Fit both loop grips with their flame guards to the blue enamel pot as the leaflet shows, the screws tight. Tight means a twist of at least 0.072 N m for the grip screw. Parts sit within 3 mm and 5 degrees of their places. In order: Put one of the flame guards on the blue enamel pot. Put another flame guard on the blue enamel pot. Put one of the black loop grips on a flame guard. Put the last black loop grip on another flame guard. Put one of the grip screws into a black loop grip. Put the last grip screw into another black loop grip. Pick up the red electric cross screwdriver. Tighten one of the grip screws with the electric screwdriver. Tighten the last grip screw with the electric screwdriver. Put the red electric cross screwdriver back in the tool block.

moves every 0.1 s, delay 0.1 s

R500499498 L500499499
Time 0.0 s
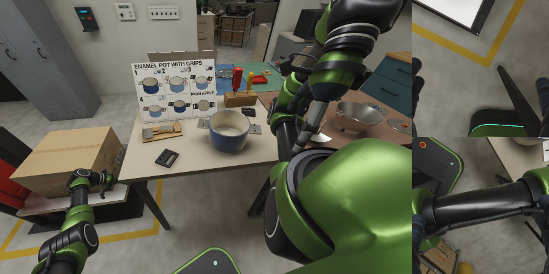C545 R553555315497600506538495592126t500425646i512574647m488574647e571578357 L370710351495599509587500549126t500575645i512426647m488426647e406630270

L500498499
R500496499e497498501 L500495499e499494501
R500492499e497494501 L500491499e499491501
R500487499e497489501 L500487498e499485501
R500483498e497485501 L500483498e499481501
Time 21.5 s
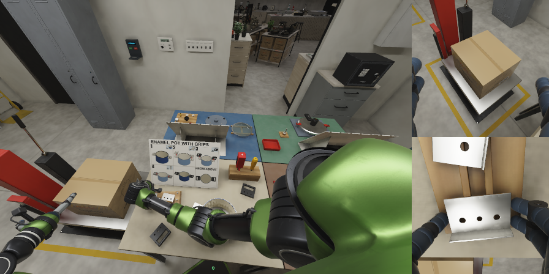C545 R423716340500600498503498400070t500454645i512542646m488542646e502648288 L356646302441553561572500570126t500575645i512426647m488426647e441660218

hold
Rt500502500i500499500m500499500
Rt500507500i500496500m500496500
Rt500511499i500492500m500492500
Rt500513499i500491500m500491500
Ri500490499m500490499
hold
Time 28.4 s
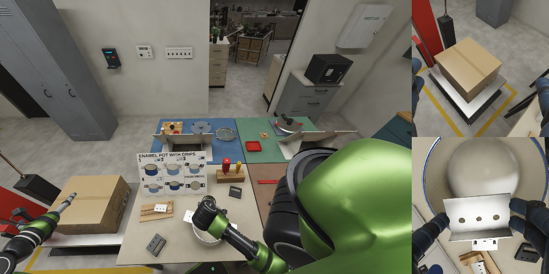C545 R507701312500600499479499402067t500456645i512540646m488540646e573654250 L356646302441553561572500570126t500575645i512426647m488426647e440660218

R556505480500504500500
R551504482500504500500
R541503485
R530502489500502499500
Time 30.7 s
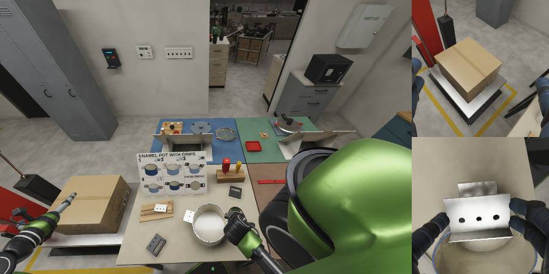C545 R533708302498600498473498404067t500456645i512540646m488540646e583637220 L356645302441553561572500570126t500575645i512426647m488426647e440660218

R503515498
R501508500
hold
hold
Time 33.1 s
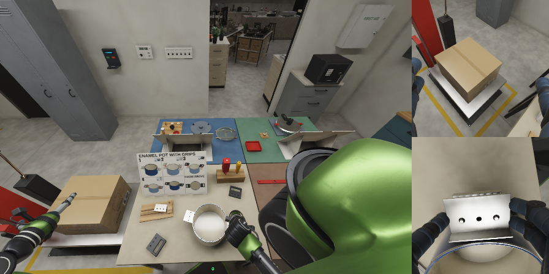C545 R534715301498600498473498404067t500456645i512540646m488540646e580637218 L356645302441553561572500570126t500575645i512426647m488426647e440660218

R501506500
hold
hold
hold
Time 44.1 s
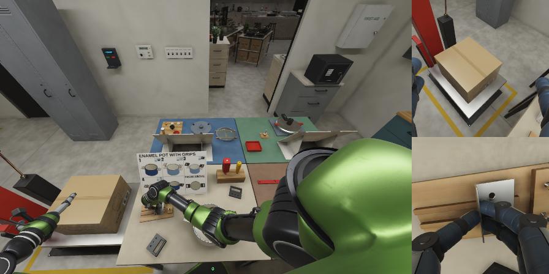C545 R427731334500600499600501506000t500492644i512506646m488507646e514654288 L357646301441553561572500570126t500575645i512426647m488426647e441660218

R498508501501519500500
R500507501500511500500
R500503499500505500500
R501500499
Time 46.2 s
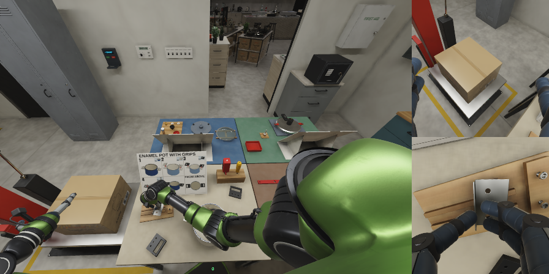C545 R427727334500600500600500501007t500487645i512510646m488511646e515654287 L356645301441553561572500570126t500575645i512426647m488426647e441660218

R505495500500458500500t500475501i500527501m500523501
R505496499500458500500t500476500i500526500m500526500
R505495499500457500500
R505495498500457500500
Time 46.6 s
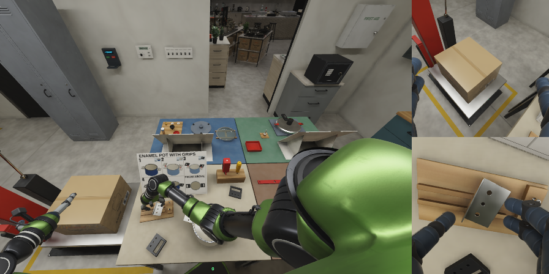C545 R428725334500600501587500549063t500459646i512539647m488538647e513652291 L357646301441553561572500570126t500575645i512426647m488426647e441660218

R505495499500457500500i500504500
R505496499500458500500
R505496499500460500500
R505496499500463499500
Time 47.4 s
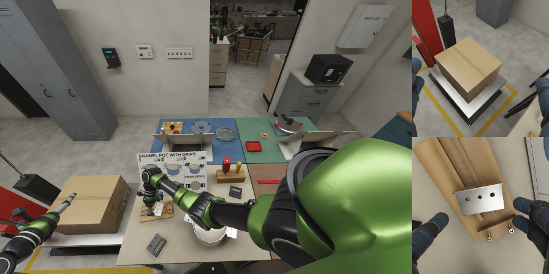C545 R431723333500600501520499598074t500454645i512545647m488545646e502645299 L357646301441553561572500570126t500575645i512426647m488426647e441660218

hold
hold
R502493500
R501485500
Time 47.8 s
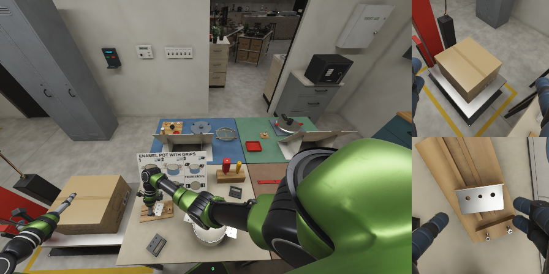C545 R431723333500600501516499599074t500454645i512545647m488545646e501644300 L357646301441553561572500570126t500575645i512426647m488426647e441660218

R501476499
R501471499
R502472499
R502477499
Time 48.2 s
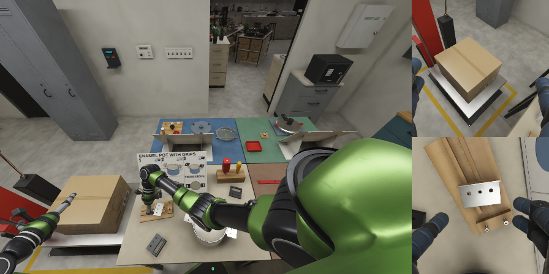C545 R431715333499600501517499599074t500454645i512545647m488545646e503645299 L357646301441553561572500570126t500575645i512426647m488426647e441660218

R502486500
hold
R501498500
hold
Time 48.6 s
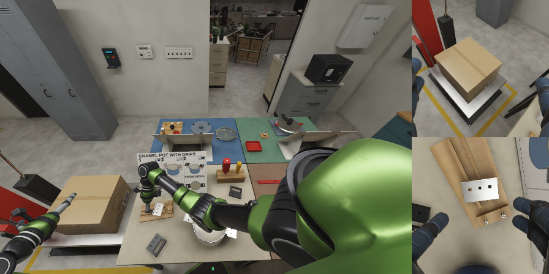C545 R431710333500600501517499599074t500454645i512545647m488545646e503646298 L357646301441553561572500570126t500575645i512426647m488426647e441660218

hold
B503499500
B510495500
B516492500
B515493501
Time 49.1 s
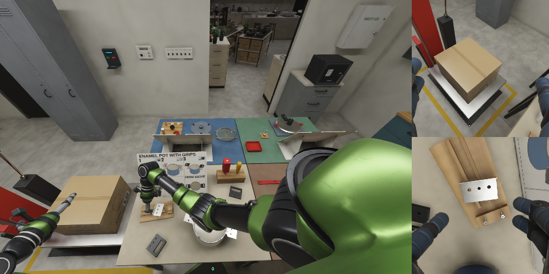C545 R431710334500600501517499599074t500454645i512545647m488545646e503646300 L357645302441553561572500570126t500575645i512426647m488426647e441660219

hold
hold
hold
hold
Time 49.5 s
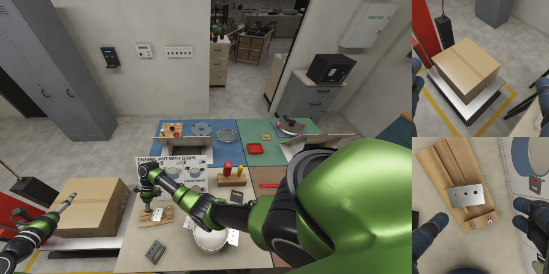C546 R431711332500600500517500599074t500454645i512545647m488545646e503646295 L357646300441553561572500570126t500575645i512426647m488426647e442660214

hold
hold
hold
L501500504
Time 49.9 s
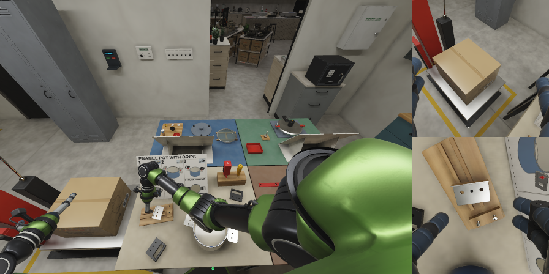C545 R430710334500600501517499599074t500454645i512545647m488545646e503646300 L356645302441553561572500570126t500575645i512426647m488426647e441660219

hold
hold
hold
hold
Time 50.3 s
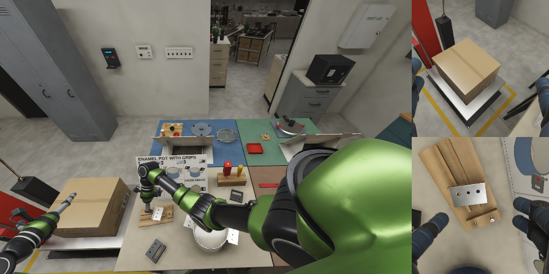C545 R431710333500600501517499599074t500454645i512545647m488545646e503646298 L357646301441553561572500570126t500575645i512426647m488426647e441660217

R501505497500499500500
R500512494500498500500
R500520490500497500500
R500524487500497500500
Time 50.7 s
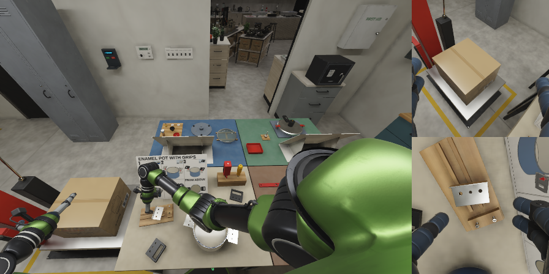C545 R431712332500600501516499599074t500454645i512545647m488545646e503646298 L356646301441553561572500570126t500575645i512426647m488426647e441660218

R500523487500497500500
R500518489
R501510493
R501504497500499500500
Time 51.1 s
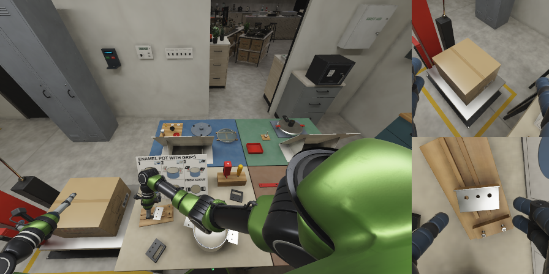C545 R430720328500600501512499599074t500454645i512545647m488545646e502646297 L357645301441553561572500570126t500575645i512426647m488426647e441660218

hold
hold
hold
hold
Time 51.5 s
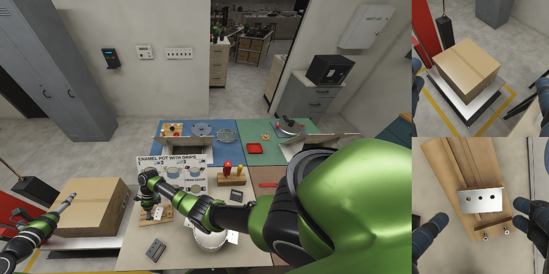C545 R430721328500600501511499599074t500454645i512545647m488545646e502646297 L357646301441553561572500570126t500575645i512426647m488426647e441660218

hold
R502507499
R502515499
R502524500
R501529500501501501500
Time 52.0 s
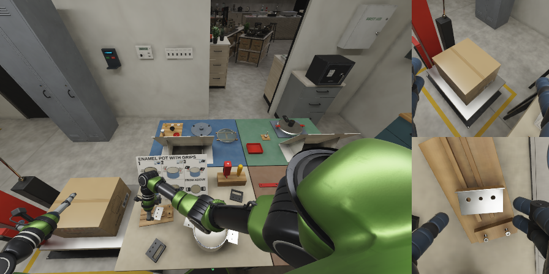C545 R430723328500600501511499599074t500454645i512545647m488545646e501645297 L357645301441553561572500570126t500575645i512426647m488426647e441660218

R501528500
R501525500
R501518500
R501513500
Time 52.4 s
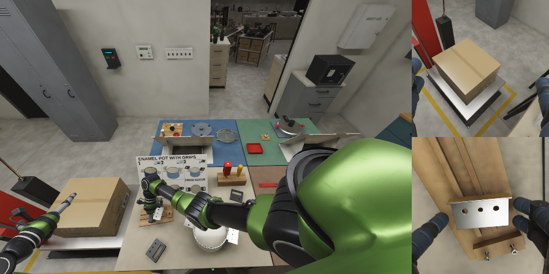C545 R430733328500600501512499599074t500454645i512545647m488545646e498643299 L357646301441553561572500570126t500575645i512426647m488426647e441660218

R502507499
hold
Rt500499501
hold
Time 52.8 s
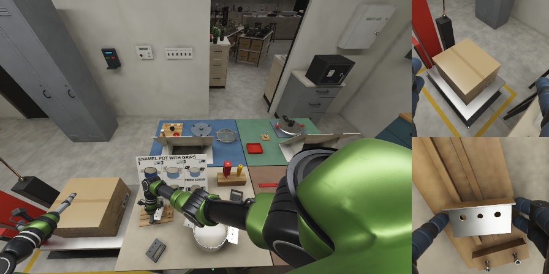C545 R430736328500600501512499599074t500454645i512545647m488545646e496641301 L356645301441553561572500570126t500575645i512426647m488426647e441660218

hold
R502502499
Rm500501501
hold
hold
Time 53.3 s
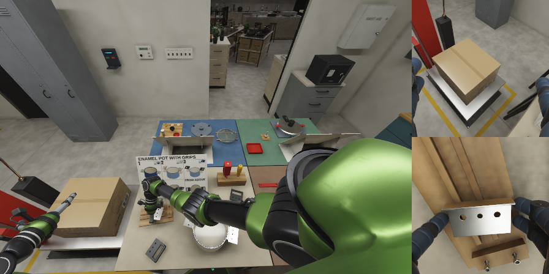C545 R430736328500600501512499599074t500454646i512545647m488545646e496641301 L356646302441553561572500570126t500575645i512426647m488426647e441660218

Rt500505500i500495500m500495500
R502502499
Ri500495500
Rt500505500i500501500m500495500
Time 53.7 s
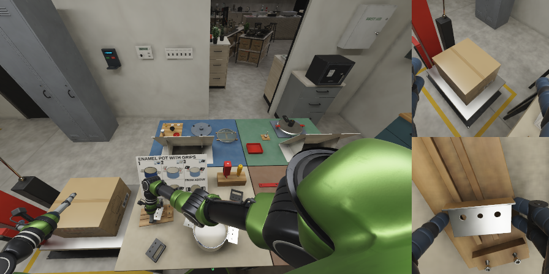C545 R430736328500600501512499599071t500454646i512543647m488543647e496641301 L356645302441553561572500570126t500575645i512426647m488426647e441660218

Rt500501500i500501500m500495500
Rt500503500i500498500m500498500
Rt500507500i500494500m500495500
Rt500512499i500491499m500492499
Rt500513499i500491499m500491499
Rt500513499i500491499m500491499
Ri500491499m500491499
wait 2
R502492499
R502482500501499500500
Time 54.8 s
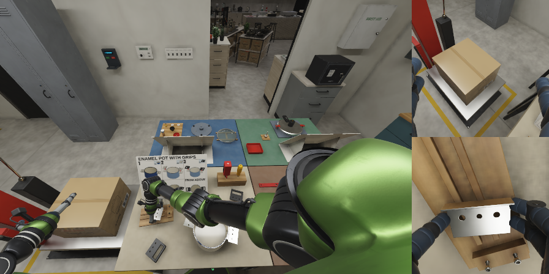C545 R430736328500600501512499599067t500456645i512541646m488541646e496641301 L356645302441553561572500570126t500575645i512426647m488426647e441660218

R503470501505494500500
R505466502509488500500
R508474503514482500500
R509485504517477499500
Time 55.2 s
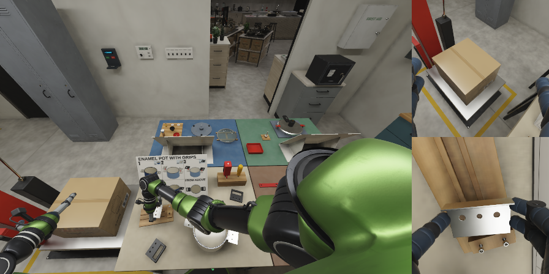C545 R431727328499600508504492600067t500456645i512541646m488541646e501645296 L357645301441553561572500570126t500575645i512426647m488426647e441660218

R510495503518474499500
R510498502518473499500
R511500501517472499500
R511500499516471499500
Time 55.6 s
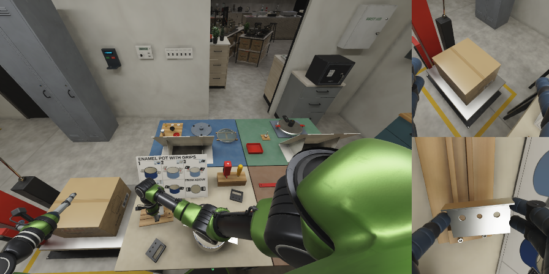C545 R434724330494596528474472592067t500456645i512541646m488541646e506650290 L357646301441553561572500570126t500575645i512426647m488426647e441660218

R512501496514470498500
R513502494513470498500
R513503493511469497500
R513503492510469496500
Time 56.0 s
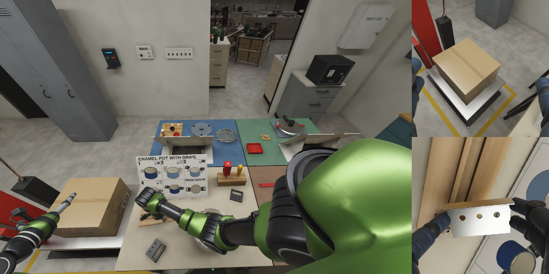C545 R437725329484590540443459571067t500456645i512541646m488541646e512654284 L357645301441553561572500570126t500575645i512426647m488426647e441660218

R513502491509469495500
R514501491508469495500
R515500491507469494500
R516498491506469493500
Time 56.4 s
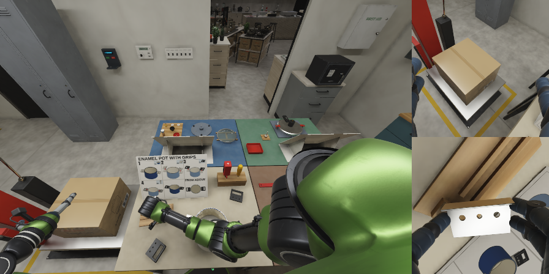C545 R441726327473587541419457540067t500456645i512541646m488541646e520657279 L356646302441553561572500570126t500575645i512426647m488426647e441660218

R517496491505469492500
R517494491505469491500
R518491492504469490500
R519488493504469489500
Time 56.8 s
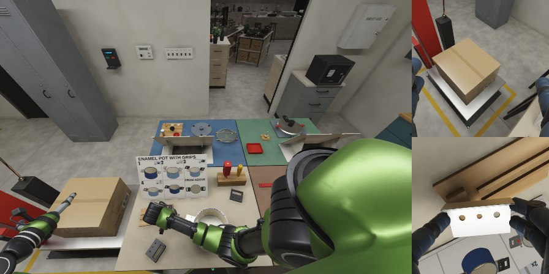C545 R446724323468588535407464504067t500456645i512541646m488541646e527659275 L356645302441553561572500570126t500575645i512426647m488426647e441660218

R520484495503470488500
R520481495503470487500
R521477496502471486500
R522475496501471486500
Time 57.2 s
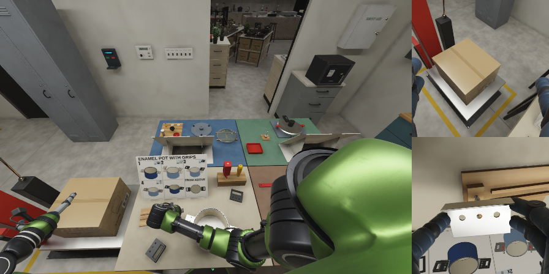C545 R453719322470592526408478468067t500456645i512541646m488541646e534660272 L356646302441553561572500570126t500575645i512426647m488426647e441660218

R524474495499471486500
R525474494498470486500
R526476492497470486500
R527480491497470487500
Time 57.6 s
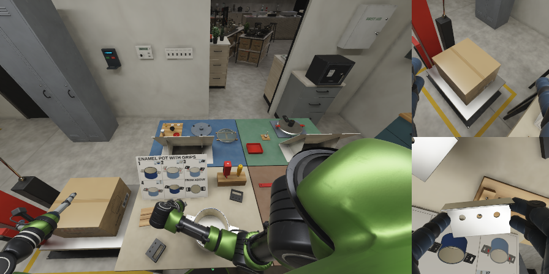C545 R461710320478596515422492438067t500457645i512541646m488541646e539660270 L356646302441553561572500570126t500575645i512426647m488426647e441660218

R528485489496470487500
R528488488496470488500
R526491488496471489500
R524493489496474490500
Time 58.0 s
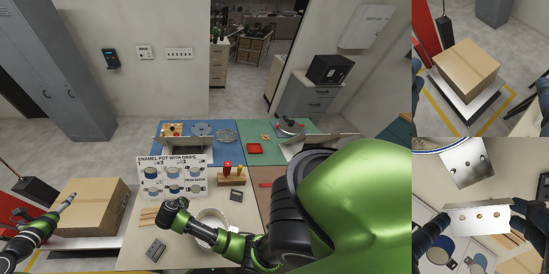C545 R470705316490599505449499414067t500457645i512541646m488541646e546661268 L356645302441553561572500570126t500575645i512426647m488426647e441660218

R520496491497479492500
R515497494498485494500
R509498496499491497500
hold
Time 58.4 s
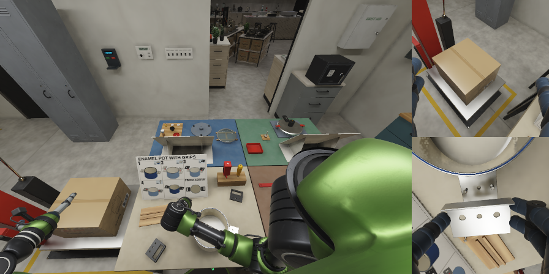C545 R476703313499600500471499404067t500457645i512541646m488541646e551660265 L356645302441553561572500570126t500575645i512426647m488426647e441660218

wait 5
R500500500
hold
hold
hold
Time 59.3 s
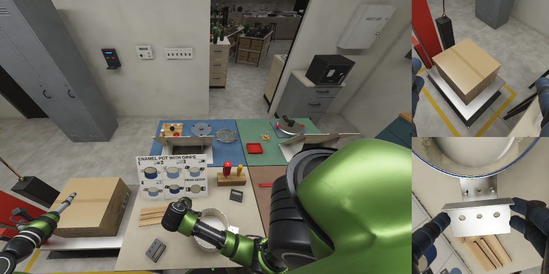C545 R477703313499600499473499404067t500457645i512541646m488541646e552660265 L356645302441553561572500570126t500575645i512426647m488426647e441660218

R506504497
R510510495
R512516495
R510519496
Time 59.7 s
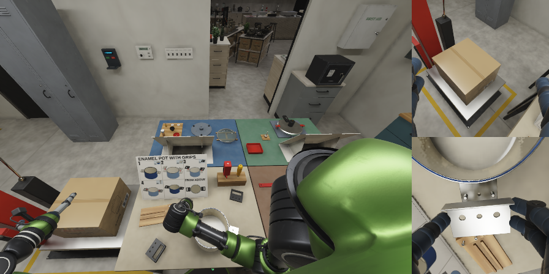C545 R479706312499600499473499404067t500457645i512541646m488541646e554660265 L356646302441553561572500570126t500575645i512426647m488426647e441660218

R507518497
R503514498
R502508499
hold
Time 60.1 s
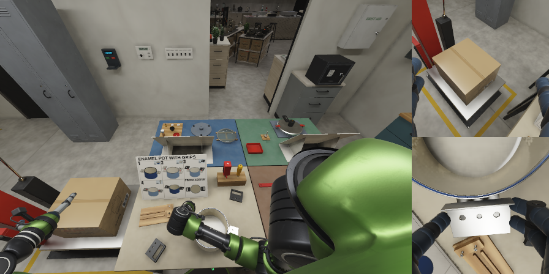C545 R480712311499600499473499404067t500457645i512541646m488541646e556660264 L356645302441553561572500570126t500575645i512426647m488426647e440660218

hold
hold
R501502499
R501504499
R501506499
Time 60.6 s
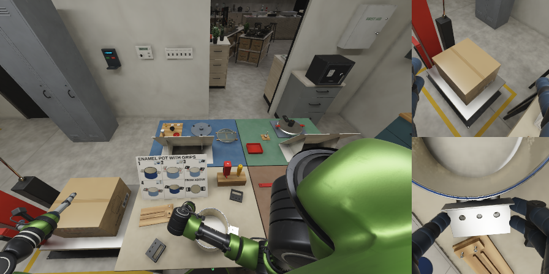C545 R480712311499600499473499404067t500457645i512541646m488541646e557659263 L356645302441553561572500570126t500575645i512426647m488426647e441660218

R501506500
hold
hold
R501500499
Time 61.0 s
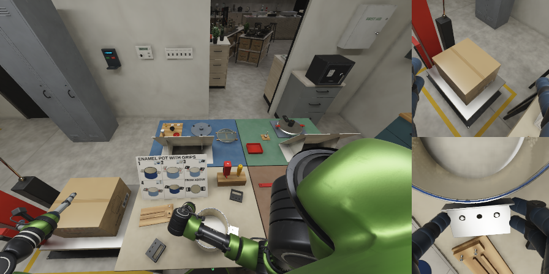C545 R480714311499600499473499404067t500457645i512541646m488541646e557659263 L356646302441553561572500570126t500575645i512426647m488426647e441660218

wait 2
R501502499
R501504499
R501505499
R501505499
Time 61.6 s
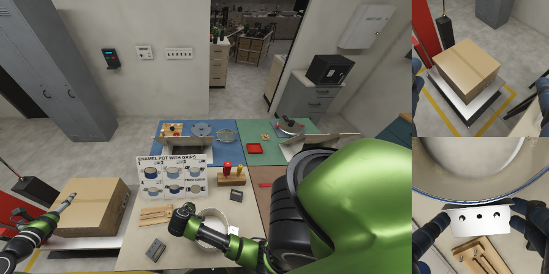C545 R480715311499600499473499404067t500457645i512541646m488541646e557659263 L356645302441553561572500570126t500575645i512426647m488426647e441660218

hold
R501502500
hold
hold
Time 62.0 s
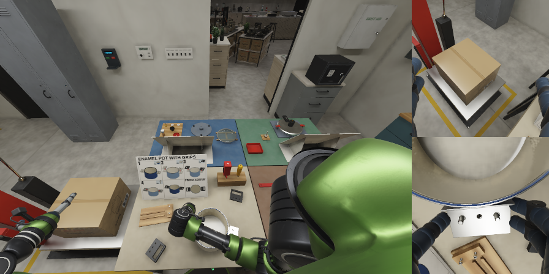C545 R480717311499600499473499404067t500457645i512541646m488541646e557659263 L356645302441553561572500570126t500575645i512426647m488426647e441660218

hold
Rt500509500i500493500m500493500
Rt500503500i500498500m500498500
Rt500499500i500501500m500501500
Rt500498500i500502500m500502500
Rt500497500i500503500m500503500
Rt500496500i500504500m500504500
Rt500492500i500509500m500509500
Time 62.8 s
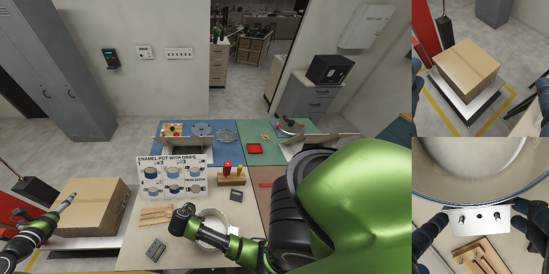C545 R480717311499600499473499404073t500454645i512544647m488544646e557659263 L356645302441553561572500570126t500575645i512426647m488426647e441660218

Rt500494500
hold
hold
R501498499
R501493499
